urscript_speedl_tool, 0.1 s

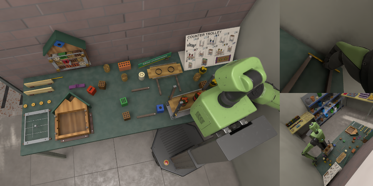R 827 1366 533, 9 100 3, 97 -10 21, 0, tips 15 40 124, 16 60 125, 6 44 75, -10 41 66. Base. Camera 1381, -1 92 38, 100 1 0

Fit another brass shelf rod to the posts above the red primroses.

speedl(in_tool([0.000, 0.000, 0.000, 0.00, 0.00, 0.00]), a=5)
rq_move(255)
set_thumb([0.007, -0.012, -0.008])
set_index([0.010, -0.028, -0.010])
set_middle([0.000, 0.000, 0.000])
set_ring([0.000, 0.000, -0.011])
set_base([0.000, 0.000, 0.00])
